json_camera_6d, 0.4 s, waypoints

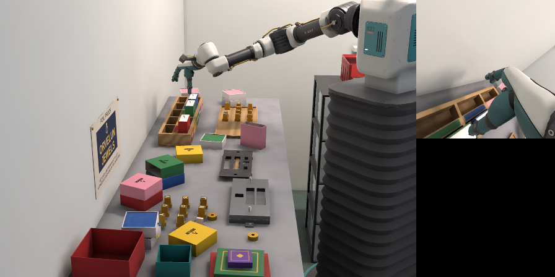R -110 -227 2349, -20 84 50, -55 -52 65, 96, tips 15 -12 123, 24 106 124, 6 106 126, -10 40 66, -22 39 60. Base. Camera 738, 0 -94 -34
{"arm": {"position": [-0.110, -0.227, 2.349], "rotation": [-0.809, 0.147, -0.568, -0.553, -0.517, 0.653], "gripper": 0.096, "thumb": [0.015, -0.012, 0.123], "index": [0.024, 0.106, 0.124], "middle": [0.006, 0.106, 0.126], "ring": [-0.010, 0.040, 0.066], "little": [-0.022, 0.039, 0.060]}, "base": [0.000, 0.000, 0.000]}

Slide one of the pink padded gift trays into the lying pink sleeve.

{"arm": {"position": [-0.087, -0.230, 2.427], "rotation": [-0.962, -0.193, -0.193, -0.115, -0.357, 0.927], "gripper": 0.096, "thumb": [0.015, -0.012, 0.123], "index": [0.024, 0.106, 0.124], "middle": [0.006, 0.106, 0.126], "ring": [-0.010, 0.040, 0.066], "little": [-0.021, 0.039, 0.060]}, "base": [0.000, 0.000, 0.000]}
